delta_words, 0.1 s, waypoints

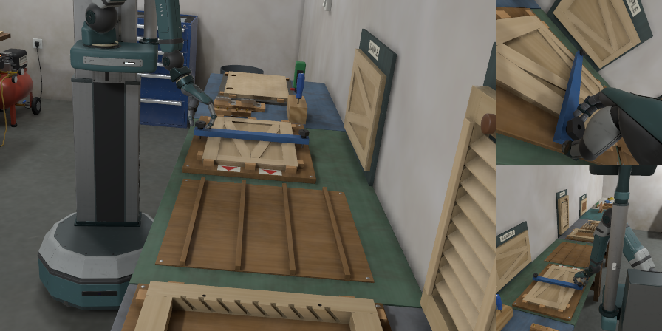R -117 589 1821, -1 98 -17, 93 -5 -35, 46, tips 15 16 124, 24 77 126, 6 77 125. Base. Camera 643, 3 37 93, 100 -8 0

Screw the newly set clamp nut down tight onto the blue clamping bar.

R right 1 away 1 tipnear 5 ccw 9 tipleft 4 open 1t500499500i500500500m500500500 B500500499
